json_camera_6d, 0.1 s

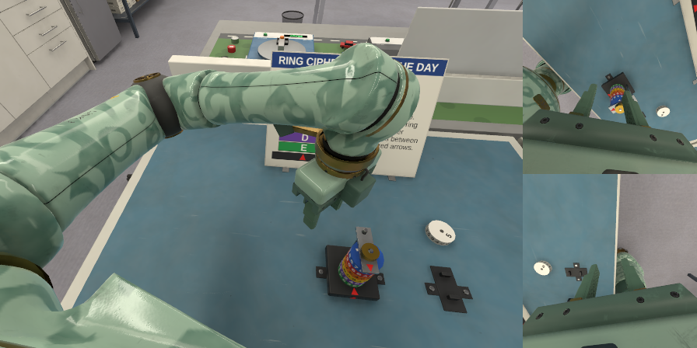R 500 237 284, 1 64 77, 13 76 -63, 41. L 99 59 400, 1 64 77, 79 -47 39, 46. Base. Head 25 51. Camera 558, 0 -63 -77
{"right": {"position": [0.500, 0.237, 0.284], "rotation": [0.991, -0.106, 0.080, 0.133, 0.763, -0.632], "gripper": 0.041}, "left": {"position": [0.099, 0.059, 0.400], "rotation": [-0.611, -0.606, 0.509, 0.791, -0.475, 0.385], "gripper": 0.046}, "base": [0.000, 0.000, 0.000], "head": [0.435, 0.885]}

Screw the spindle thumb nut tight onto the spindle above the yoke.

{"right": {"position": [0.500, 0.237, 0.284], "rotation": [0.991, -0.106, 0.080, 0.133, 0.763, -0.633], "gripper": 0.041}, "left": {"position": [0.064, 0.043, 0.403], "rotation": [-0.685, -0.557, 0.470, 0.729, -0.523, 0.441], "gripper": 0.046}, "base": [0.000, 0.000, 0.000], "head": [0.436, 0.885]}
